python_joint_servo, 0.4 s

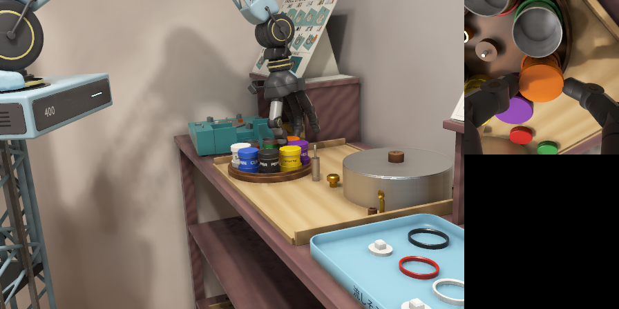R joints -51 45 -14 105 9 28 -33, 587 402 86, 10 -4 -99, 41 91 1, 46, tips 0 -37 175, 30 95 176, 0 33 177, -30 97 175. Torso joints 562. Camera 700 -925 402, -20 95 -26, 98 18 -7
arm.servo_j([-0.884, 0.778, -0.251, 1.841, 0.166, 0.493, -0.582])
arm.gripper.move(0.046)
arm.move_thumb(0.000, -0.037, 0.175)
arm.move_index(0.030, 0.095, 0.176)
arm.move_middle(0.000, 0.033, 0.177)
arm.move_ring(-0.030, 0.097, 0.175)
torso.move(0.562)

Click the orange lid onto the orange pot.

arm.servo_j([-0.881, 0.787, -0.246, 1.841, 0.167, 0.485, -0.582])
arm.gripper.move(0.031)
arm.move_thumb(0.000, -0.025, 0.172)
arm.move_index(0.030, 0.096, 0.175)
arm.move_middle(0.000, 0.015, 0.172)
arm.move_ring(-0.030, 0.095, 0.176)
torso.move(0.561)
